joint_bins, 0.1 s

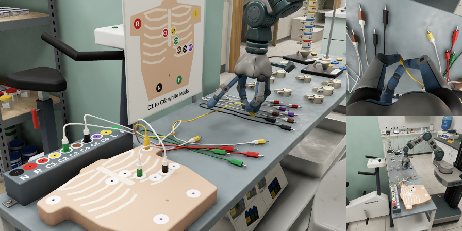R joints 80 -63 32 98 -6 49 -70, 496 -261 72, 5 6 -100, 53 85 8, 126, tips 0 -26 162, 10 0 154, 0 118 143, -10 0 155. Torso joints 549. Base. Camera 35 651 459, 58 -72 -39, -78 -63 0

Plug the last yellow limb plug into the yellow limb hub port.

128 128 128 128 128 128 128 197 128 128 128 128 128 128 128 128 128 128 128 128 128 128 128 128
